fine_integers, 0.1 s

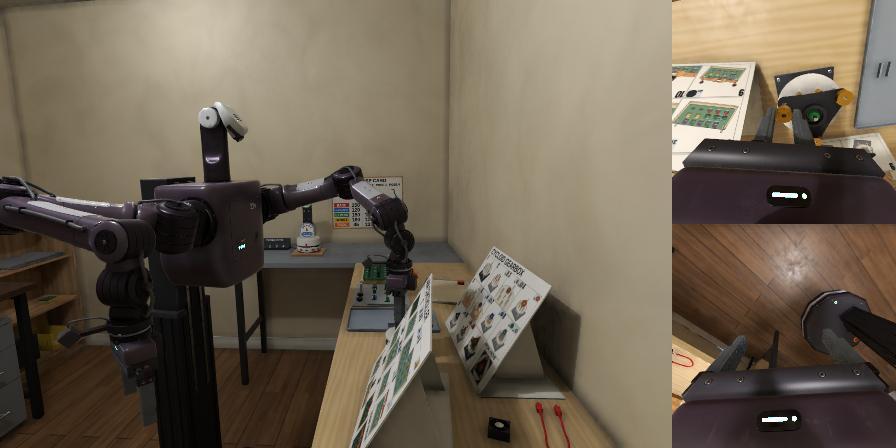R 161 -466 145, 0 0 -100, -84 55 0, 110. L 546 60 128, 0 0 -100, 7 100 0, 24. Base. Camera 682 -984 545, -28 95 -15, 96 28 -3
16125,-46579,14528,-14920,27620,43,11000,54637,5987,12821,1152,31373,0,2402,0,0,0

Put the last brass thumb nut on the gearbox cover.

16125,-46543,14547,-14925,27625,40,11000,54590,6010,11948,1141,31373,-5,2,1,-1,1
